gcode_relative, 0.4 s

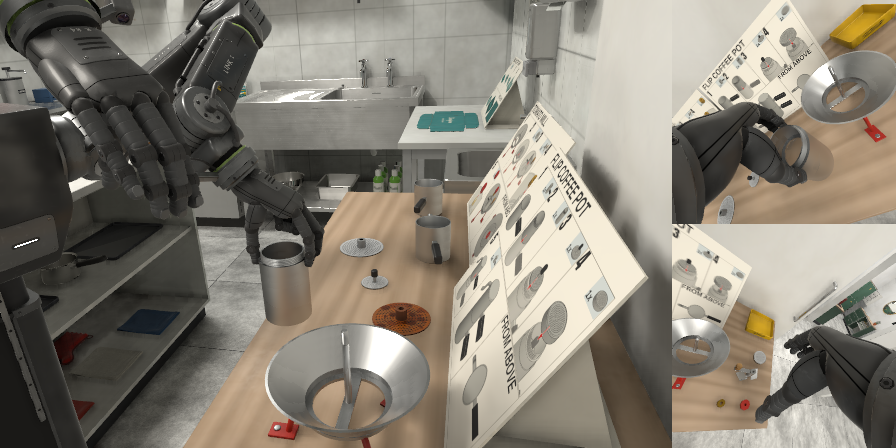R 546 8 356, 0 0 -100, 100 0 0, 81, tips 13 -10 103, 18 89 104, 3 89 105, -11 90 102, -24 88 86. L 460 231 182, 0 0 -100, -87 -50 0, 58, tips 13 -4 105, 20 -74 106, 5 -74 105, -8 -33 50, -18 -32 45. Base. Camera 878 -188 461, -57 73 -38, 80 59 -6

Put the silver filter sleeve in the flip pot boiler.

T1 G91 G1 X0.1 Y-0.1 Z0.0
T2 G91 G1 X-0.3 Y-0.1 Z0.7 A0.0 B0.0 C0.0 S42.6
T2 M100 (ring) 0.1 -0.8 -1.6
T2 M100 (little) -0.3 -1.1 -1.1
